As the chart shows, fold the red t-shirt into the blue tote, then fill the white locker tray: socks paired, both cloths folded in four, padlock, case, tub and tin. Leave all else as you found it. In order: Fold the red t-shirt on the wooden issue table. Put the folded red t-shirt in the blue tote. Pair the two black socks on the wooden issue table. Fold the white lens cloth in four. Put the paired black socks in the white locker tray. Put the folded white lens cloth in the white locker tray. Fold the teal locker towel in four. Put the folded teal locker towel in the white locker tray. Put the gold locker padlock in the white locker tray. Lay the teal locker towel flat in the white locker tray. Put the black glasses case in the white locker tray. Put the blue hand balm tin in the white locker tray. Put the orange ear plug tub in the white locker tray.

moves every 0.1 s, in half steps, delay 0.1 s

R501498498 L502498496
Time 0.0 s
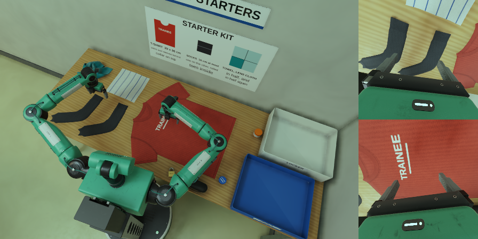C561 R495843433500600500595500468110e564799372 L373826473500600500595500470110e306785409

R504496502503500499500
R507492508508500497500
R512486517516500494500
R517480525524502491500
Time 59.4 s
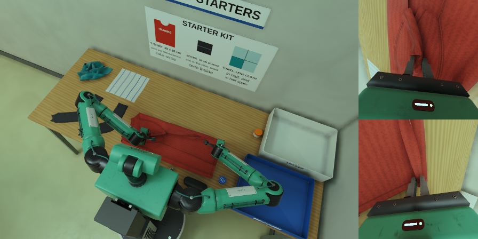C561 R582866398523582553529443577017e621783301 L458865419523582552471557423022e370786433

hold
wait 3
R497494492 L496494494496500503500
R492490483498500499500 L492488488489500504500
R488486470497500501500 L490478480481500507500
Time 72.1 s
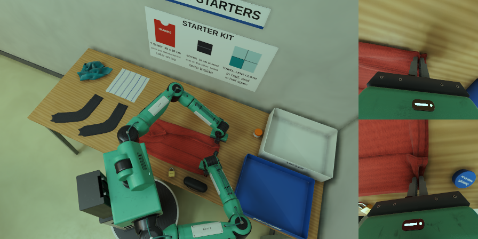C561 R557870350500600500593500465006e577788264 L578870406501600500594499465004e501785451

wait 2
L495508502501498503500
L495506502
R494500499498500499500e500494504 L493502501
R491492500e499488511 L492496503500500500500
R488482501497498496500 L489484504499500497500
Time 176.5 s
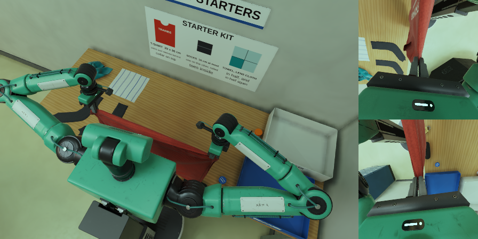C561 R544734330492598481538521590004e616694279 L409734387492598481461480410004e324706392

hold
hold
hold
hold
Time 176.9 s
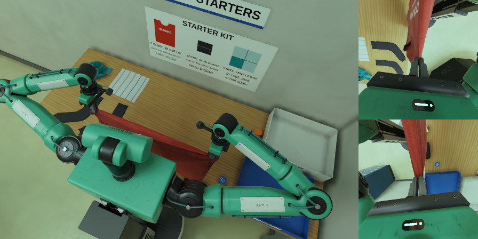C561 R544734330492598481538521590004e616694279 L409734387492598481461480410004e324706392

hold
hold
hold
hold
hold
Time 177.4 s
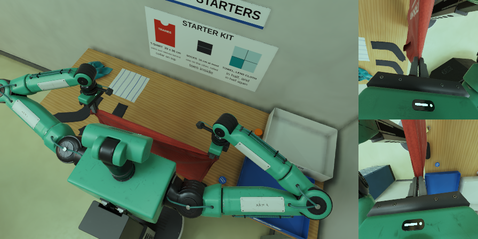C561 R544734330492598481538521590004e616694279 L409734387492598481461480410004e324706392

hold
hold
hold
hold
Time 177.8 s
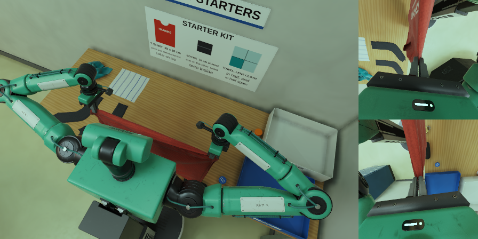C561 R544734330492598481538521590004e616694279 L409734387492598481461480410004e324706392

hold
hold
hold
hold
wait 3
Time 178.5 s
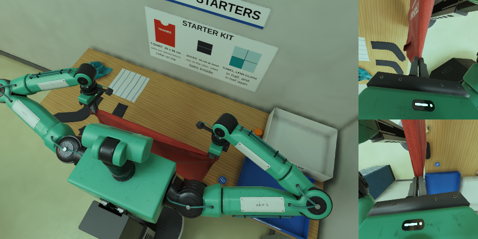C561 R544734330492598481538521590004e616694279 L409734387492598481461480410004e324706392

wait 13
R501504498 L500504500
R502512501 L499512502
R505524504503500499500 L500524504502500501500
R506532507 L501532507503500499500
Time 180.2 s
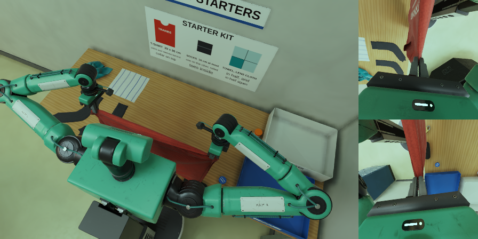C561 R544736330492598481538521590004e616695279 L409736388492598481461480410004e324706392

R506536505504500497500 L500536509
R507538508504500497500 L500536509503500499500
R508536511 L503536512505500498500
R509534513503500499500 L504534515
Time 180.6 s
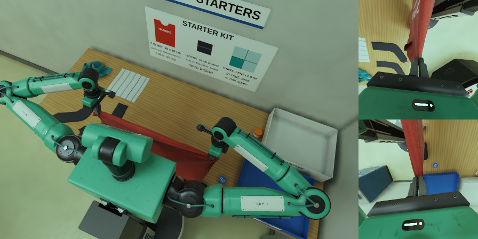C561 R546744333493598483538518591004e616698279 L410744390493598483462482410004e323709391

R511530518 L509530519
R511528525504500497500 L511526525503500499500
R512526527504500497500 L512524527e510496511
R512524526 L510524527503502499500
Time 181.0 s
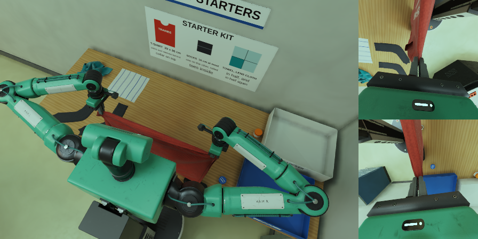C561 R548751337494599485539516591004e617700280 L412751395494599485462484409004e324711392

R512524526503500499500e501498512 L510524527503502499500
R512526527504500500500 L512526526503500499500
R512528530 L513528528503500499500
R515532534504500497500 L513532533503500499500
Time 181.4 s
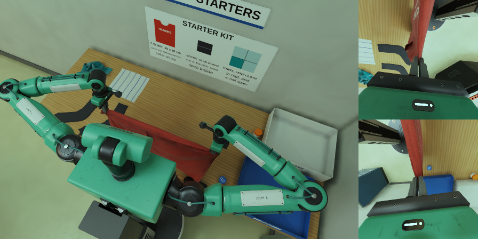C561 R550757343494599487538514591004e617701283 L414756401494599486461485409004e325711394

R518538537 L515538538503500499500
R517542539 L516540541503500499500
R516542541 L516540541503500499500
R518540542503500499500 L516540541503500499500
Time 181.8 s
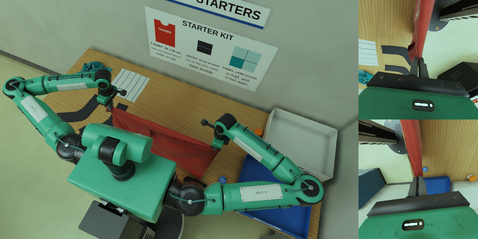C561 R554765352495599488539513591004e617703288 L418765409495599487461486409004e329713398

R518540542 L516542541
R518542542503500499500 L518542542503500499500
R518542542504500497500e497504534 L519540540
R518542542e499504530 L518540542503500499500
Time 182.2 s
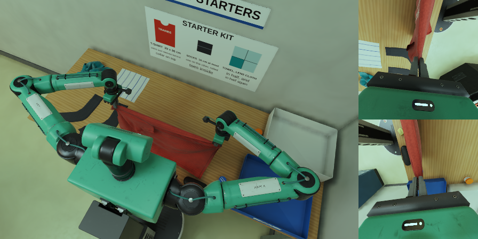C561 R558774361495599489538512591004e617705295 L422774418495599489461488409004e333715403

R516542541e497506534 L516542541503500499500
R516540541503500499500 L516542541504500497500
R518540542 L516540541
R518540542503502499500 L518540542503500499500
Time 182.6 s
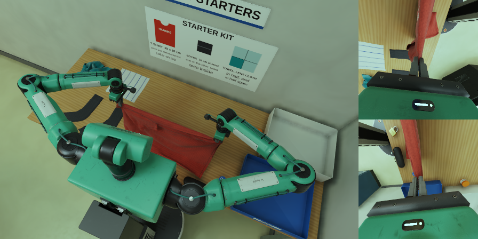C561 R562783370496599490538511592004e616707301 L426783427496599490461489409004e338718407

R518542542503502499500 L518540542e528506524
R518542542503500499500 L518542542503500499500
R518542542503500499500 L518540542
R518540542504500497500e492512536 L516540541503502499500
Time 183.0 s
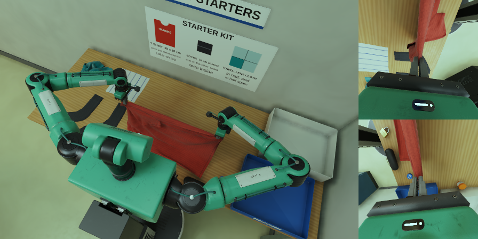C561 R566792379496600491539510592004e615710308 L430792436496600491461490408004e343720412

R516540541e488510541 L516540541504502500500
R516542541503500499500 L516540541504500500500e533518520
R517542539503500499500e490520535 L516542541
R517536539 L516536541503500499500
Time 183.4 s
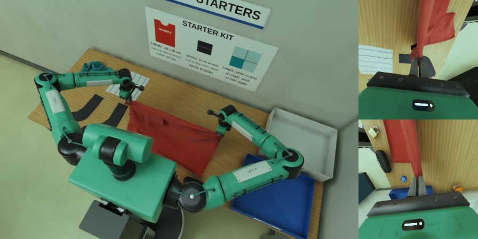C561 R569801388497600492539508592004e613713316 L433801446497600493461492408004e349724416

R514534526503500499500 L513534528
R509520519 L507520519503500499500
R503508508 L503506508
hold
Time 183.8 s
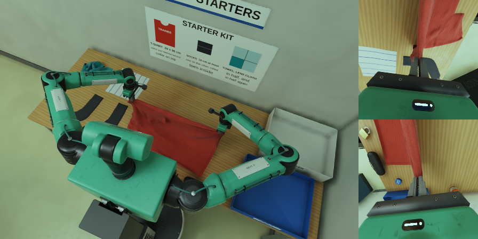C561 R572808394497600493539507592004e612716320 L436808452497600493461493408004e355726419

hold
hold
hold
R501498498
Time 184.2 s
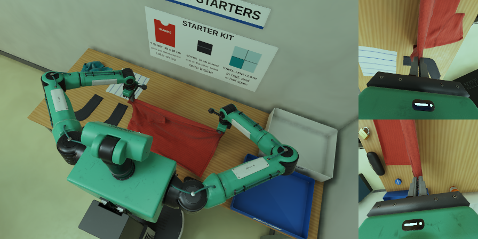C561 R572807394497600494539507592004e612717321 L436807452497600494461493408004e355726419

hold
hold
Re498506504 L499496497e504506502
Re499508502 Le502510501
Re501510503 Le503510504
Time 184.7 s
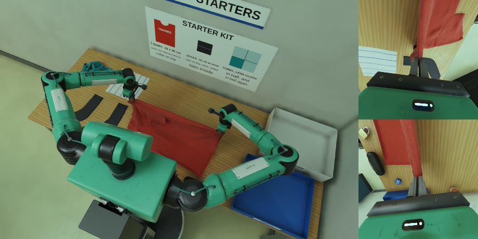C561 R572807394497600494539507592004e612717321 L436807452497600494461493408004e355726419

R501496498
Re500514500 Le502514501
Re501516498 Le500518500
Re501522498 Le499522502
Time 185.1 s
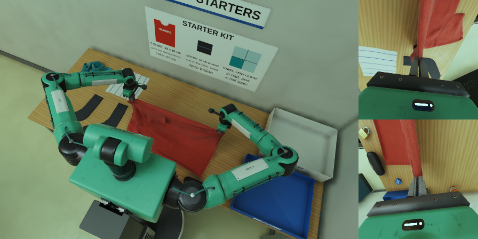C561 R572807394497600494539507592004e612719320 L436807452497600494461493408004e354728418

Re501520498 Le499522502
Re501520498 Le501522503
R499494497e501520498 Le501522503
Re501524498 Le501524503
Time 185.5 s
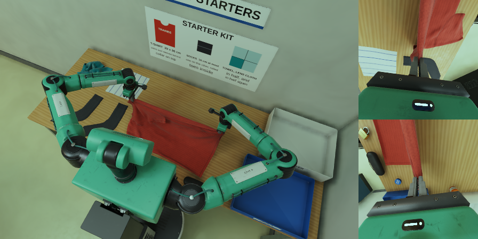C561 R572807394497600494539507592004e612723319 L436807452497600494461493408004e353732418

Re501526498 Le499526502
Re501526498 Le499530502
Re498524499 Le500528500
Re498526499 Le502528501
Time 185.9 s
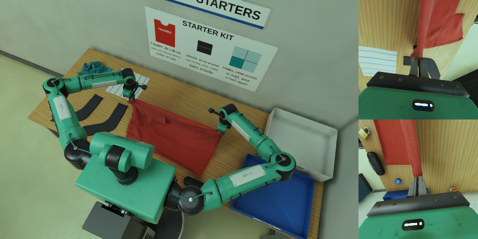C561 R572807394497600494539507592004e613728317 L436807452497600494461493408004e352738418

Re499528497 Le502528501
Re499530497 Le502530501
Re498530499 Le502532501
Re498530499 Le504532502
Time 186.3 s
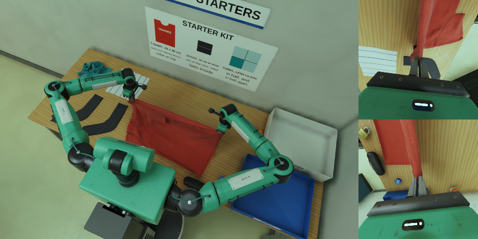C561 R572807394497600494539507592004e613733316 L436807452497600494461493408004e352743417

Re498530499 Le504530502
Re497530501 Le504530502
R502498496e497528501 Le504530502
Re497526501 Le505528503
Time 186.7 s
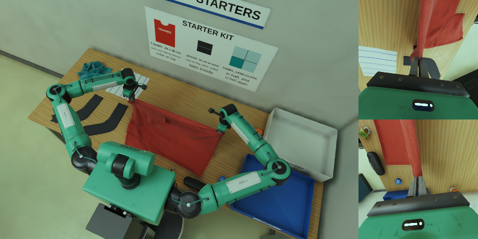C561 R572807394497600494539507592004e613739314 L436807452497600494461493408004e352750417

Re496526503 Le505526503
R499498497e496526503 Le505526503
Re496526503 Le505526503
Re496526503 Le505526503
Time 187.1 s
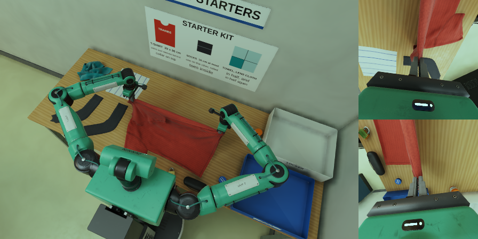C561 R572807394497600494539507592004e612745314 L436807452497600494461493408004e352755417

Re496526505 Le505526503
Re496524505 L498500499e505526503
Re496522505 Le505524503
Re496522505 Le506522501
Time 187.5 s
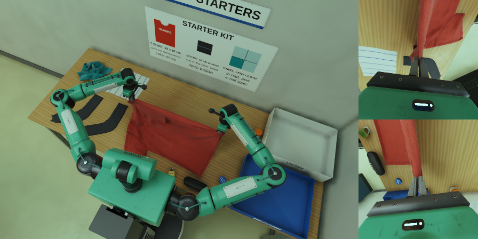C561 R572807394497600494539507592004e612750313 L436807452497600494461493408004e352761417

Re494524504 Le508524502
Re494524504 Le508524502
Re496520505 L499498497e507520503
R500500496e497514505 Le505514503
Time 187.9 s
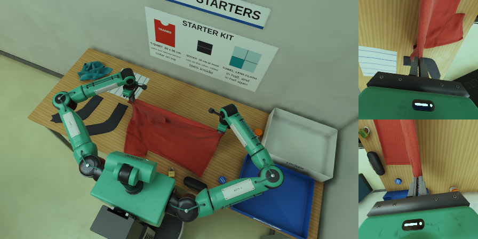C561 R572807394497600494539507592004e611755313 L436807452497600493461493408004e353765417

Re497510505 Le505512503
Re497510505 Le505510503
Re497508505 L499500497e505508503
hold
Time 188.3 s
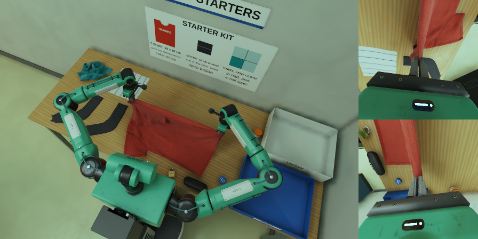C561 R572807394497600494539507592004e611757313 L436807452497600494461493408004e353768417

hold
hold
hold
hold
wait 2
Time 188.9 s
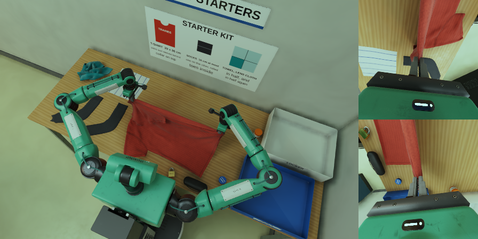C561 R572807394497600494539507592004e611757313 L436807452497600494461493408004e353768417

R500500500 L498500499
R502506505 L502506505
R506514511 L505514513
R511528523501500498500 L510526522
R514538531 L512536530
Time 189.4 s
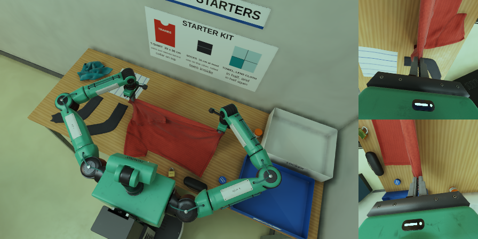C561 R573810396497600494539507592004e611758314 L437810454497600493461493408004e354769418

R516542536 L515542538
R515542538 L515544538
R517544539 L515544538503500499500
R516544536 L515542538
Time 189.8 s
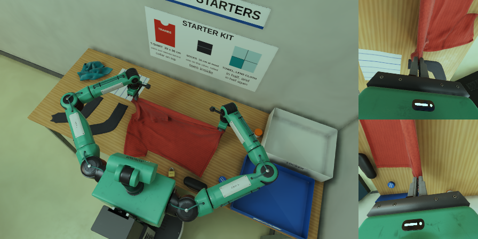C561 R576819404497600494539507592004e610762319 L440819462497600493461493408004e359772420

R516544536 L515542538
R516544536e486514535 L515542538e533512515
R517544539 L515544538
R515542538503500499500 L515542538503500499500
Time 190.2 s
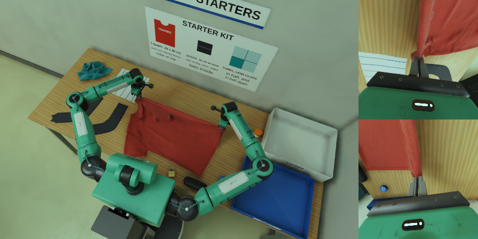C561 R580828412497600494539507592004e608766326 L444828470497600494461493408004e364776423

R516542536 L515542538
R516542536 L515542538
R518544537 L515544538
R515544538 L515544538
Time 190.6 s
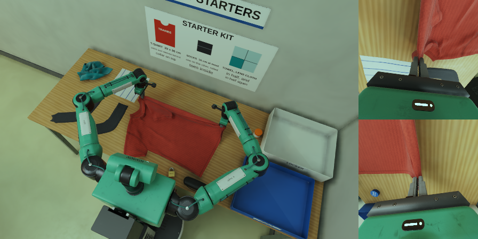C561 R583838420497600494539506592004e605770333 L447838478498600494461494408004e371779426

R516542536 L515542538
R516542536e475520539 L516540536503502499500
R517540534504500497500 L514540535e544516510
R515538534 L513538533
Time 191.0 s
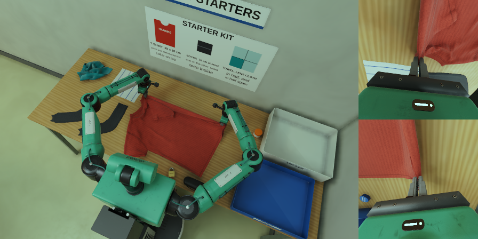C561 R587847429498600494539506592004e601775340 L451847486498600495460494408004e379784428

R512534530 L514530531503500499500
R512532527 L512530530
R512528527 L511528529
R512530527 L512528527503500499500
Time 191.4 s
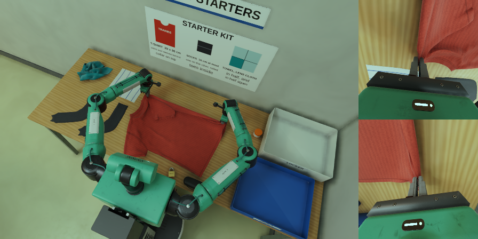C561 R590854435498600495539505592004e597779346 L454854494499600495460495408004e387787430

R512530526 L512530527
R512530526 L512528527
R512528526503500499500 L512528527
R511528525 L511526525502500501500
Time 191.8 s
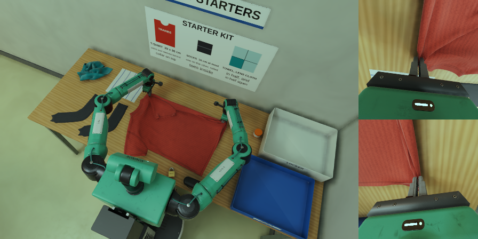C561 R593861442498600496539505592004e592784352 L456861500499600496461496408004e395791431

R509520519 L507520519
R506514511501502498500 L503512512
R503504504 L500504504503500499500
hold
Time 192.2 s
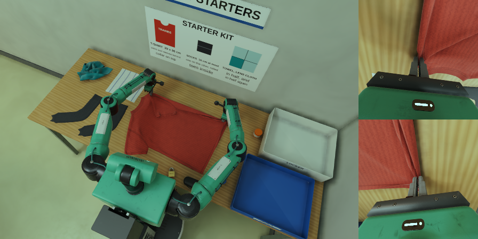C561 R594865446499600496539504592004e587789357 L458865504499600496461496408004e403794431

L499498497
hold
hold
hold
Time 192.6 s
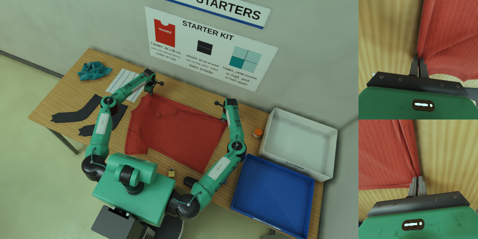C561 R594865446499600496539504592004e587789357 L458865504499600497461497408004e403795431

hold
hold
R498494495506500496500
R497488492511500494500
R494480484517500492500 L499498497
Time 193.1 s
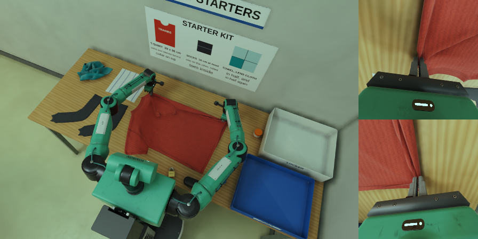C561 R594865445500600499539501592004e588788356 L458865504499600497461497408004e403795431

R490478478522500490500
R488480473525500489500e546474449 L499500497
R487484472524500491500e539478450
R484488468521500492500e533480453 L497502496
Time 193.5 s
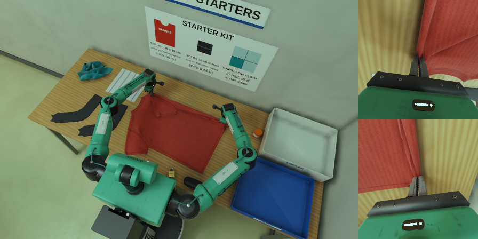C561 R592862441507599514539484591004e598783345 L458866504499600497461497408004e404795431

R484492468519500491500e528490460
R484494468519500491500e525492461 L499500497
R484500468519500491500 L499500497
R486506469519500493500 L499502497
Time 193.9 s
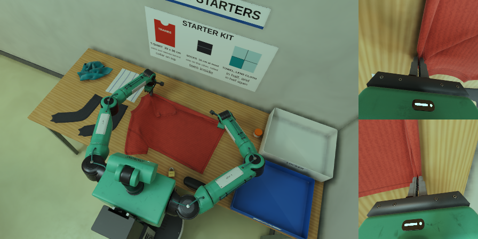C561 R589861435513595528537469587004e604779335 L458866504499600497461497408004e404795431

R485510471516500494500 L498502499
R485514471514500493500
R486516474514500493500 L499502497
R490512478511500496500
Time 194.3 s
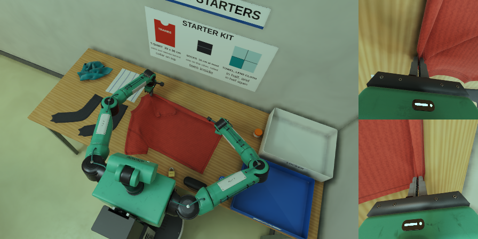C561 R586863429517590539535457583004e608780328 L458867504499600497461497408004e404796430

R494508484508500497500 L497500496
R497502492
R497500496
hold
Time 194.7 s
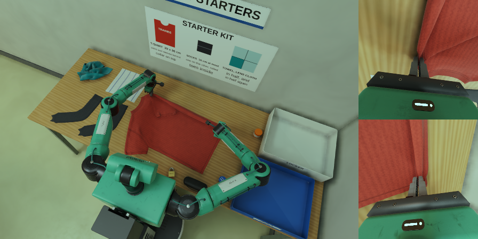C561 R585865427519588543535453581004e610782325 L458867504499600497461497408004e404796430

hold
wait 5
R499498497500500500510 L497496496500500500510
R499498497500500500508 L497496496500500500509
hold
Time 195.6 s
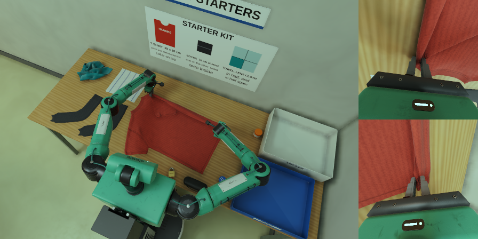C561 R585865427519588543535453581013e610782325 L458867504499600497461496408014e404796430

L499498497
hold
hold
R498498499500500500512 L499498497500500500513
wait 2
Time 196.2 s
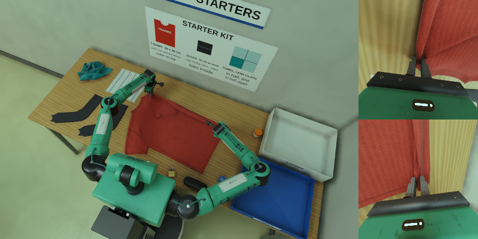C561 R585865427519588543535453581013e610782325 L458867504499600497461496408017e404796430

hold
hold
hold
hold
R497494492 L499490497503500499500
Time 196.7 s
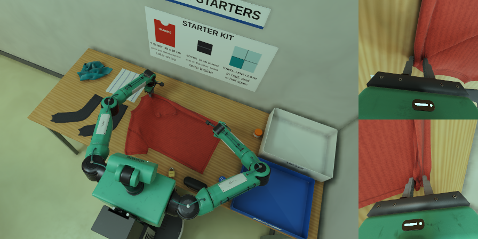C561 R585865427519588543535453581024e610782325 L458867504499600497461496408026e404796430

R494490484 L500480500
R488484473 L499466502503500499500
R486478465498500499500 L501456503503500499500e505476503
R485472462496500500500e505482485 L498454499505500498500
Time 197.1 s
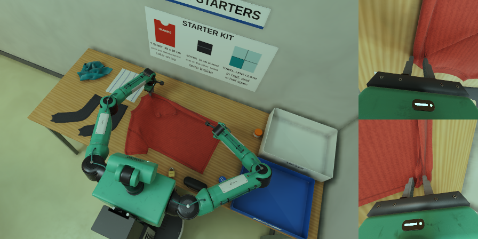C561 R583863423519588543535453581024e611781322 L458863504499600498461498408026e403794431

R482466463492500503503e503474488 L496456494504500497503
R485458466489500506500 L495460487
R486458469486500507500 L492464483500500500500
R487460472486500507500 L493466481
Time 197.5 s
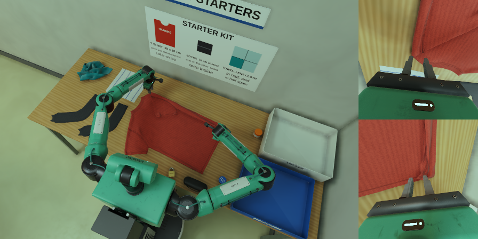C561 R580856416516591537536459584027e612776318 L458854503501600500461500408029e398788431

R486460474487500505503 L492468483
R488468479489500504500 L493474486
R493476486492500503500 L493482490
R497488492
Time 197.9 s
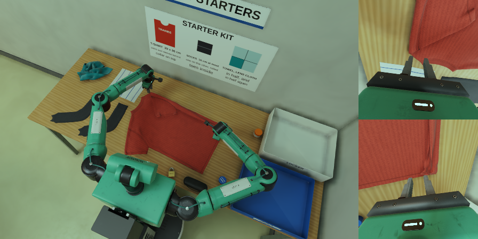C561 R578849411513595530537468587030e613773316 L457849500500600500461500408029e394785431

L499496497
hold
hold
hold
R498488499e497486507 L499488497e511494501
